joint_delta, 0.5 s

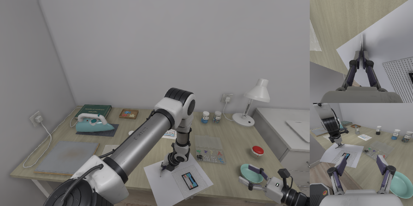R joints 95 -13 58 94 -71 38, 654 93 183, 3 97 -25, 100 -3 0, 82. L joints 104 13 98 -73 -30 -82, 460 420 20, -17 41 -90, 58 -69 -42, 7. Torso joints 708. Camera 113 69 791, 53 65 -54, 77 -64 0

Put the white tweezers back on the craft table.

R501499500501501501500 L495500496498503502499
